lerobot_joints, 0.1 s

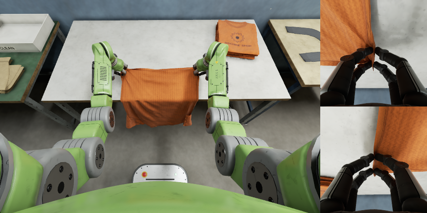R joints 6 25 16 63 155 98 49, 686 -234 74, 37 6 -93, -11 99 2, 0, tips 19 -5 148, 18 10 148, -18 7 148, -18 -8 148. L joints 6 23 20 59 156 97 49, 687 233 74, 37 -6 -93, 11 99 -1, 0, tips 19 8 148, 18 -8 149, -18 -10 148, -18 6 149. Torso joints 745. Base. Head 0 63. Camera 96 0 771, 45 0 -89, 0 -100 0
{"right_j1.pos": 5.6, "right_j2.pos": 24.9, "right_j3.pos": 15.6, "right_j4.pos": 62.7, "right_j5.pos": 155.5, "right_j6.pos": 98.0, "right_j7.pos": 48.8, "right_grip.pos": 0, "right_thumb_x.pos": 18.5, "right_thumb_y.pos": -4.6, "right_thumb_z.pos": 148.2, "right_index_x.pos": 18.4, "right_index_y.pos": 10.1, "right_index_z.pos": 148.3, "right_middle_x.pos": -18.4, "right_middle_y.pos": 7.3, "right_middle_z.pos": 147.8, "right_ring_x.pos": -18.4, "right_ring_y.pos": -7.6, "right_ring_z.pos": 147.8, "left_j1.pos": 5.5, "left_j2.pos": 23.3, "left_j3.pos": 20.3, "left_j4.pos": 58.7, "left_j5.pos": 155.9, "left_j6.pos": 96.9, "left_j7.pos": 48.7, "left_grip.pos": 0, "left_thumb_x.pos": 18.8, "left_thumb_y.pos": 7.9, "left_thumb_z.pos": 148.1, "left_index_x.pos": 18.4, "left_index_y.pos": -8.2, "left_index_z.pos": 148.7, "left_middle_x.pos": -18.4, "left_middle_y.pos": -10.2, "left_middle_z.pos": 148.1, "left_ring_x.pos": -18.4, "left_ring_y.pos": 6.0, "left_ring_z.pos": 148.5, "t1.pos": 744.5, "forward.pos": 0.0, "left.pos": 0.0, "turn_left.pos": 0.0, "pan.pos": 0.0, "tilt.pos": 63.1}

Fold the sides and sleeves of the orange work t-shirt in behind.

{"right_j1.pos": 5.7, "right_j2.pos": 25.0, "right_j3.pos": 15.7, "right_j4.pos": 62.6, "right_j5.pos": 155.4, "right_j6.pos": 98.0, "right_j7.pos": 48.7, "right_grip.pos": 0, "right_thumb_x.pos": 18.7, "right_thumb_y.pos": 15.6, "right_thumb_z.pos": 137.4, "right_index_x.pos": 18.4, "right_index_y.pos": -18.6, "right_index_z.pos": 133.4, "right_middle_x.pos": -18.4, "right_middle_y.pos": -19.1, "right_middle_z.pos": 132.8, "right_ring_x.pos": -18.4, "right_ring_y.pos": 18.8, "right_ring_z.pos": 132.8, "left_j1.pos": 5.6, "left_j2.pos": 23.5, "left_j3.pos": 20.3, "left_j4.pos": 58.6, "left_j5.pos": 155.7, "left_j6.pos": 96.9, "left_j7.pos": 48.6, "left_grip.pos": 0, "left_thumb_x.pos": 18.7, "left_thumb_y.pos": -12.6, "left_thumb_z.pos": 137.9, "left_index_x.pos": 18.4, "left_index_y.pos": 22.0, "left_index_z.pos": 131.7, "left_middle_x.pos": -18.4, "left_middle_y.pos": 16.6, "left_middle_z.pos": 133.3, "left_ring_x.pos": -18.4, "left_ring_y.pos": -22.5, "left_ring_z.pos": 131.9, "t1.pos": 744.6, "forward.pos": 39.3, "left.pos": -0.1, "turn_left.pos": 0.0, "pan.pos": 0.0, "tilt.pos": 63.0}
